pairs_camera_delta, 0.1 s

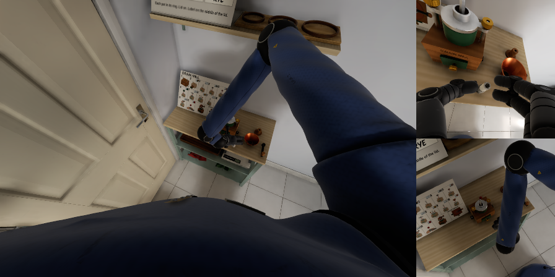R 177 1 962, 45 -5 89, 89 14 -44, 27, tips 0 -26 158, 15 25 160, -15 24 160. Base. Camera 930, 0 -52 -86

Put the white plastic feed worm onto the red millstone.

position x=+7 y=+3 z=+1 rotation rx=-0.3 ry=-0.8 rz=-1.5 thumb thumb_x=+0 thumb_y=+1 thumb_z=+0 index index_x=+0 index_y=+0 index_z=+0 middle middle_x=+0 middle_y=+0 middle_z=+0 | base forward=+0 left=+0 turn_left=+0.0
